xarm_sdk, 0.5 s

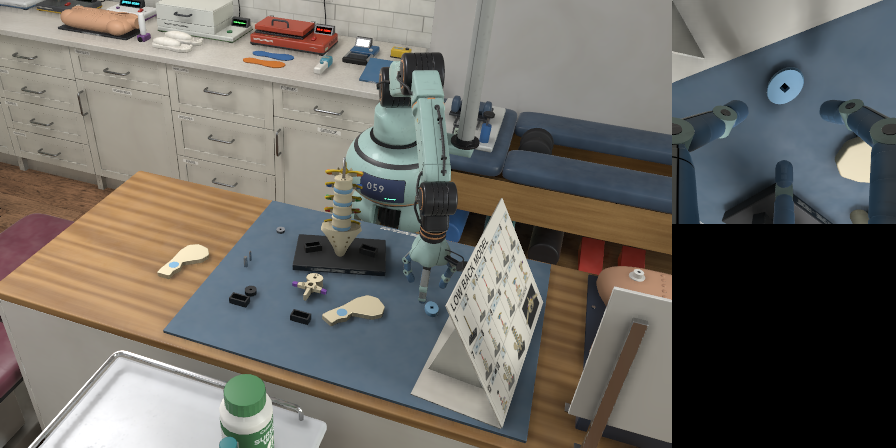R 578 259 71, -2 0 -100, 59 -81 -2, 70, tips 0 -43 147, 37 22 147, -37 22 146. Base. Camera 1756 451 1054, -77 -28 -57, -36 93 3
arm.set_servo_cartesian([578.0, 258.6, 70.8, -179.1, 0.9, 35.9])
arm.set_gripper_position(419)
arm.move_thumb(0.0, -42.9, 146.7)
arm.move_index(37.2, 21.5, 146.6)
arm.move_middle(-37.3, 21.7, 146.3)
base.move(0.0, 0.0, 0.0)

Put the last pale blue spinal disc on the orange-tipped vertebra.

arm.set_servo_cartesian([582.6, 290.3, 70.9, -170.1, -0.4, 20.7])
arm.set_gripper_position(421)
arm.move_index(37.5, 21.6, 146.7)
arm.move_middle(-37.5, 21.8, 146.4)
base.move(0.0, 0.2, 0.0)
